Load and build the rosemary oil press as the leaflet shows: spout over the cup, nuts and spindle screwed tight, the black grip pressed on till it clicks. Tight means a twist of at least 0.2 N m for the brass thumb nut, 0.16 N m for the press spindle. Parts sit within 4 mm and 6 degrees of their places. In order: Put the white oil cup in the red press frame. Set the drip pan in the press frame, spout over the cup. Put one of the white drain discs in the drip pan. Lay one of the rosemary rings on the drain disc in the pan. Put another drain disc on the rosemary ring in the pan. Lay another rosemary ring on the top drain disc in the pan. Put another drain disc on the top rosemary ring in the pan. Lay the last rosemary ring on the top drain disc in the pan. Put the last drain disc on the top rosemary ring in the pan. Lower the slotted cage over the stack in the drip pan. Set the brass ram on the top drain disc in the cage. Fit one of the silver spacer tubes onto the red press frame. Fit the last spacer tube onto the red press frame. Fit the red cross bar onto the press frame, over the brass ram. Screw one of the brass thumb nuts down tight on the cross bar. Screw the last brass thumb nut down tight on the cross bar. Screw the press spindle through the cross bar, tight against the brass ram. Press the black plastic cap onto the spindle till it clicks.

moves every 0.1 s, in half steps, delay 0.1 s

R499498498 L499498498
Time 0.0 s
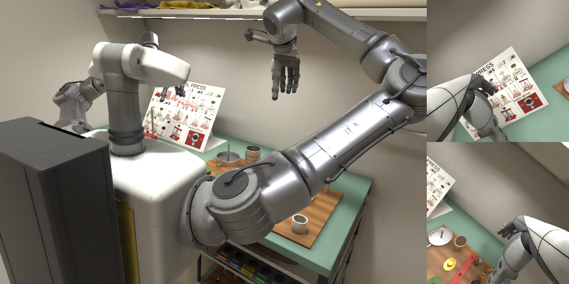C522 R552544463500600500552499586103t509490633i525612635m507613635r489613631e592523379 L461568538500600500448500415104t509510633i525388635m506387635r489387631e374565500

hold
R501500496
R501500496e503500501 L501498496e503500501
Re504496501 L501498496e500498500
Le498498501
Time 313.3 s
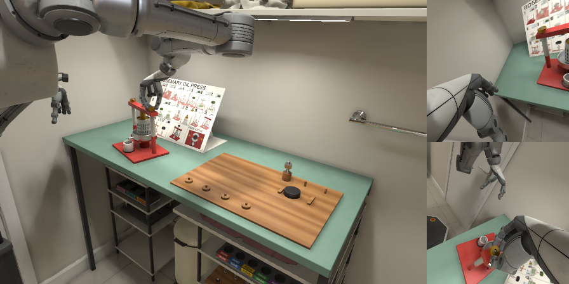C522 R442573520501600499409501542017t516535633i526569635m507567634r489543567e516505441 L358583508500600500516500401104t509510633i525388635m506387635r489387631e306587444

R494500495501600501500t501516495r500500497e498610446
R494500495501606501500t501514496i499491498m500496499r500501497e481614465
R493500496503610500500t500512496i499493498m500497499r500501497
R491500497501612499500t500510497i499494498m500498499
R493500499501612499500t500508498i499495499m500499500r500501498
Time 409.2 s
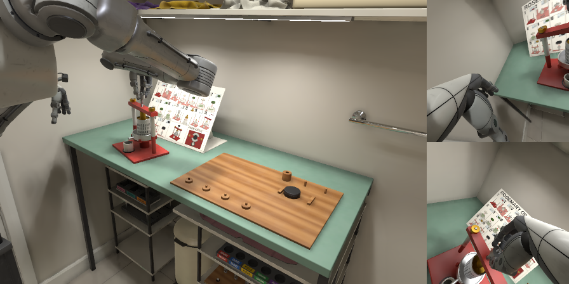C522 R428566536501600499517501598023t515531633i526569635m507570635r489543567e493531457 L357583508500600500516500401104t509510633i525388635m506387635r489387631e306587444

R503492497500390503500t500501500e570438464
R503496497502390504500
R501498499502390504500
R501500499500394503500
R501498501500408503500t500499501i499501500m500499501r500500504
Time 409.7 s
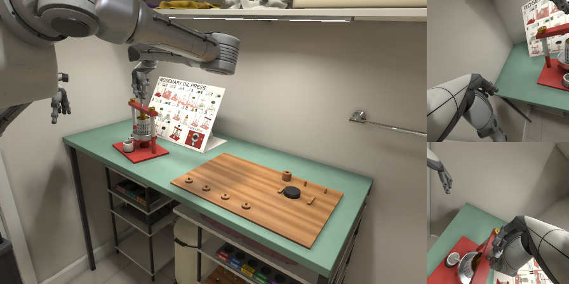C522 R429567535502600500426502567023t515531634i526570635m507571635r489543567e505512454 L358583508500600500516500401104t509510633i525388635m506387635r489387631e306587444

R500496500500448506500i499500500m500501500
R497498497499496504500t500508498i499495499m500497499r500500502e496510502
R498502496499550499500t502519495i499490498m500492497r500500497e501554479
R500502494499588499500t502523493i499489497m499490497
R497500494500606500500t502521493r500500497e484582479
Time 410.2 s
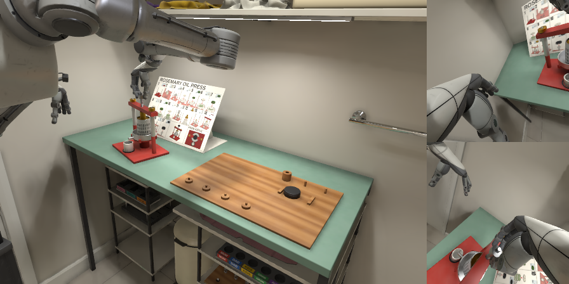C522 R429567536501600499427501569019t516533634i526569635m507568634r489543569e504513454 L358583508500600500516500401104t509510633i525388635m506387635r489387631e306587444

R496500496501608499500t502520493i498487496m500492497r500500497
R494500497501610499500t501518494i498488496r500500497
R494500500501610499500t501516495i498489497m500493498r500501497
R494500500501612499500t501515495i498490497m500495498r500501497e425534550
R496500499501600496500t501514496i498492498r500501497
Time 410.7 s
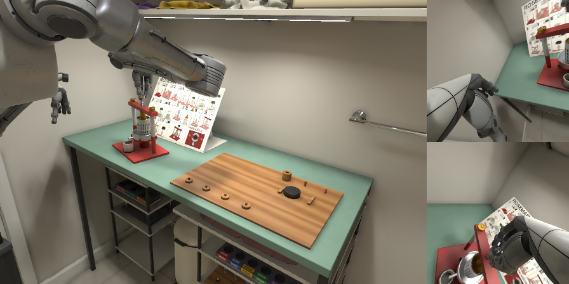C522 R429567535498600500528501596018t516533634i526568635m507567634r489544564e491533457 L358583508500600500516500401104t509510633i525388635m506387635r489387631e306587444

R496498499501560496500t501513497m500497499
R496498499500522497500t501512497i498493498r500501498
Rt501512497
Rt501511497i499494498m500498499r500502499
Rt500508498i499496499
